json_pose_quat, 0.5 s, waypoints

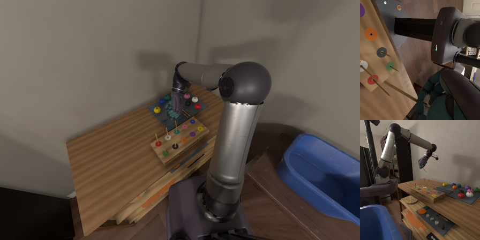R 441 156 292, -5 76 -65, -83 -39 -39, 0, tips 18 39 106, 19 54 107, 7 44 65, -10 43 57, -22 41 52. Base. Head -8 50. Camera 18 143 759, 63 -9 -77, -14 -99 0
{"arm": {"position": [0.441, 0.156, 0.292], "rotation": [0.359, -0.805, 0.418, 0.219], "gripper": 0.000, "thumb": [0.018, 0.039, 0.106], "index": [0.019, 0.054, 0.107], "middle": [0.007, 0.044, 0.065], "ring": [-0.010, 0.043, 0.057], "little": [-0.022, 0.041, 0.052]}, "base": [0.000, 0.000, 0.000], "head": [-0.142, 0.876]}

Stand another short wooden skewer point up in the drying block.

{"arm": {"position": [0.426, 0.078, 0.212], "rotation": [0.497, -0.560, 0.571, 0.336], "thumb": [0.018, 0.042, 0.105], "index": [0.020, 0.051, 0.106], "middle": [0.007, 0.044, 0.064], "little": [-0.021, 0.040, 0.053]}}
